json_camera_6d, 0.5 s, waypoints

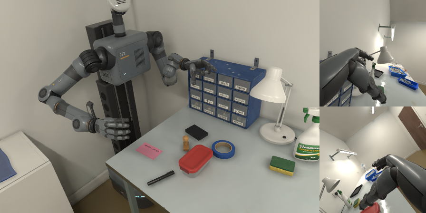R -138 73 987, 99 -5 13, 14 23 -96, 96, tips 17 -13 122, 29 106 124, 6 107 125, -18 107 121. L 217 -145 1164, 30 81 -49, -83 48 29, 71, tips 17 13 122, 29 -105 124, 6 -44 75, -13 -40 67. Camera 850, -10 -85 -52
{"right": {"position": [-0.138, 0.073, 0.987], "rotation": [-0.023, -0.972, -0.236, 0.138, 0.231, -0.963], "gripper": 0.096, "thumb": [0.017, -0.013, 0.122], "index": [0.029, 0.106, 0.124], "middle": [0.006, 0.107, 0.125], "ring": [-0.018, 0.107, 0.121]}, "left": {"position": [0.217, -0.145, 1.164], "rotation": [-0.472, -0.321, -0.821, -0.827, 0.483, 0.287], "gripper": 0.071, "thumb": [0.017, 0.013, 0.122], "index": [0.029, -0.105, 0.124], "middle": [0.006, -0.044, 0.075], "ring": [-0.013, -0.040, 0.067]}}

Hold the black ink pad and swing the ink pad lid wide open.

{"right": {"position": [-0.138, 0.073, 0.987], "rotation": [-0.023, -0.971, -0.236, 0.138, 0.231, -0.963], "gripper": 0.096, "thumb": [0.017, -0.013, 0.122], "index": [0.029, 0.106, 0.124], "middle": [0.006, 0.107, 0.125], "ring": [-0.018, 0.107, 0.121]}, "left": {"position": [0.204, -0.074, 1.185], "rotation": [-0.763, 0.203, -0.613, -0.569, 0.237, 0.787], "gripper": 0.071, "thumb": [0.017, 0.013, 0.122], "index": [0.029, -0.106, 0.124], "middle": [0.006, -0.044, 0.075], "ring": [-0.013, -0.040, 0.067]}}
